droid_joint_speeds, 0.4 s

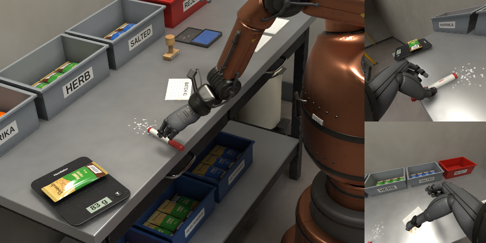R joints 6 0 5 145 66 -40 15, 418 -271 293, 70 24 -67, 13 -97 -20, 81, tips 13 -10 103, 18 89 104, 3 90 105, -11 90 102. L joints -16 68 -8 96 26 -32 21, 600 -2 41, 28 -47 -83, -86 -51 0, 19, tips 13 -17 104, 13 -61 105, 5 -37 62, -8 -34 55. Torso joints 255. Camera 813 1327 974, -16 -82 -56, -97 23 -6

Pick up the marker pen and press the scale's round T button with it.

[0.00, 0.00, 0.00, 0.00, 0.00, 0.00, 0.00, 0.00, 0.000, 0.000, 0.000, 0.000, 0.000, 0.000, 0.000, 0.000, 0.000, 0.000, 0.000, 0.000, 0.03, 0.05, 0.02, -0.01, -0.06, -0.03, 0.02, 0.82, -0.001, -0.003, 0.000, -0.001, 0.004, 0.002, 0.000, 0.000, 0.000, 0.000, 0.000, 0.000, 0.000]
